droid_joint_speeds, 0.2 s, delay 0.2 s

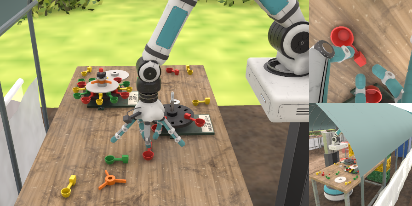R joints -8 35 119 0 27 104, 506 66 43, 0 0 -100, -10 -100 0, 42, tips 0 -29 146, 113 -37 129, 17 23 146, -17 23 146, -110 -35 132. Torso joints 725. Base. Camera 491 1125 722, 0 -89 -46, -100 1 -1

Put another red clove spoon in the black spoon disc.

[0.00, 0.05, -0.01, 0.00, -0.03, 0.00, 0.90, 0.000, 0.013, -0.002, 0.000, 0.000, 0.000, -0.008, -0.010, -0.001, 0.006, -0.006, -0.002, 0.000, 0.000, 0.000, 0.000, 0.000, 0.000, 0.00]
